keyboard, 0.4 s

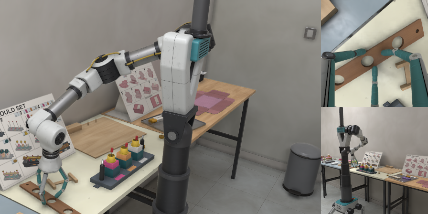R -355 886 1293, -11 98 16, 15 -14 98, 47, tips 0 -32 199, 22 13 198, -27 17 199. Base. Camera 1705, 3 35 94, 100 -9 0

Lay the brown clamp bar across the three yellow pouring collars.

> d14 r65 w16 e3 x15 thumb 0 -1 1 middle 2 1 0
